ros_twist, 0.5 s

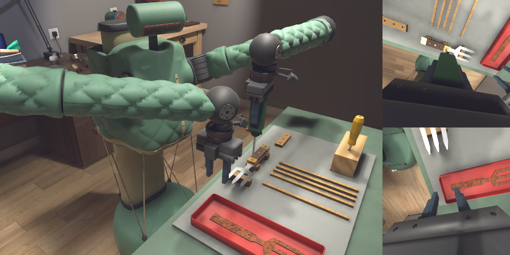R 626 -235 133, 0 0 -100, 99 16 0, 39. L 587 -10 215, 0 0 -100, 27 -96 0, 42. Camera 1024 -714 625, -63 60 -49, 69 72 0

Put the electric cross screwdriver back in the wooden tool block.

right_twist: {linear: {x: -0.001, y: 0.000, z: 0.000}, angular: {x: 0.00, y: 0.00, z: 0.00}}
right_gripper: {position: 0.039}
left_twist: {linear: {x: 0.039, y: 0.091, z: 0.054}, angular: {x: 0.00, y: 0.00, z: -0.02}}
left_gripper: {position: 0.032}
